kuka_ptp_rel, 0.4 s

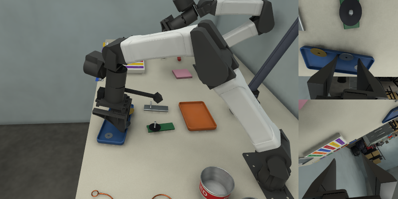R joints -7 -56 148 33 82 13, 284 -295 931, 82 3 -57, 15 95 26, 75. L joints 30 44 65 64 93 18, 444 77 824, 14 -1 -99, 20 98 2, 57. Camera 435 634 1309, -10 -81 -57, -100 9 4

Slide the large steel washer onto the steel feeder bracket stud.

L: PTP_REL {A1 -0.04, A2 0.16, A3 0.35, A4 0.00, A5 -0.62, A6 0.72}
L: GRIP(57.1)
